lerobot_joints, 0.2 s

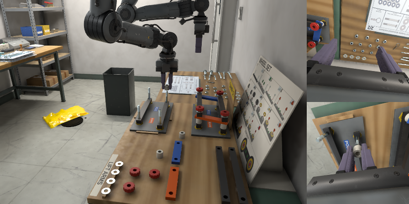R joints -9 6 -68 91 39 -80 119, 161 47 912, 0 0 -100, 100 2 0, 21. L joints -24 0 2 125 2 -101 -5, 292 261 1049, 0 0 -100, 0 100 0, 94. Torso joints 697. Base. Camera 298 -998 1267, -17 91 -38, 98 19 -1
{"right_j1.pos": -8.9, "right_j2.pos": 5.8, "right_j3.pos": -68.3, "right_j4.pos": 91.0, "right_j5.pos": 39.1, "right_j6.pos": -80.0, "right_j7.pos": 118.7, "right_grip.pos": 22, "left_j1.pos": -23.8, "left_j2.pos": -0.4, "left_j3.pos": 2.2, "left_j4.pos": 125.2, "left_j5.pos": 2.5, "left_j6.pos": -101.5, "left_j7.pos": -4.6, "left_grip.pos": 100, "t1.pos": 696.9, "forward.pos": 0.0, "left.pos": 0.0, "turn_left.pos": 0.0}

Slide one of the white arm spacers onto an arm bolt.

{"right_j1.pos": -8.8, "right_j2.pos": 4.9, "right_j3.pos": -68.4, "right_j4.pos": 89.8, "right_j5.pos": 39.0, "right_j6.pos": -79.7, "right_j7.pos": 118.9, "right_grip.pos": 13, "left_j1.pos": -23.8, "left_j2.pos": -0.4, "left_j3.pos": 2.2, "left_j4.pos": 125.2, "left_j5.pos": 2.5, "left_j6.pos": -101.5, "left_j7.pos": -4.6, "left_grip.pos": 100, "t1.pos": 696.9, "forward.pos": 0.0, "left.pos": 0.1, "turn_left.pos": 0.0}
